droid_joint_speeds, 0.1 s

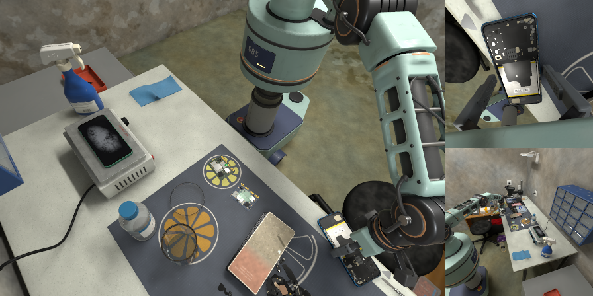R joints -53 82 3 32 -3 66 -16, 484 616 18, 0 0 -100, 94 -33 0, 80. Torso joints 128. Camera 805 464 579, -40 -37 -84, -74 66 7

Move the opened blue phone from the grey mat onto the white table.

[-0.01, 0.04, 0.00, -0.06, 0.00, 0.02, 0.00, 0.00, 0.000]
